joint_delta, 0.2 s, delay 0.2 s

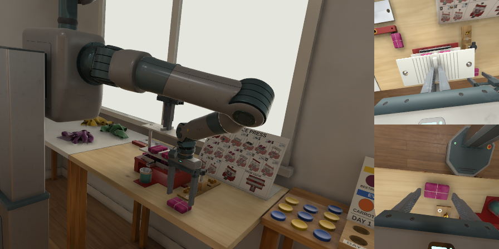R joints 79 77 -123 139 -128 65 -105, 310 -381 47, 0 0 -100, 5 100 0, 102. L joints 89 -1 -89 100 89 -91 102, 464 -143 249, 0 0 -100, 0 -100 0, 11. Torso joints 857. Base. Camera -417 -927 542, 78 59 -22, 62 -77 11

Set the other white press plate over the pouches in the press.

R500500500500500500500500 L482501485500479511500489 B500500500
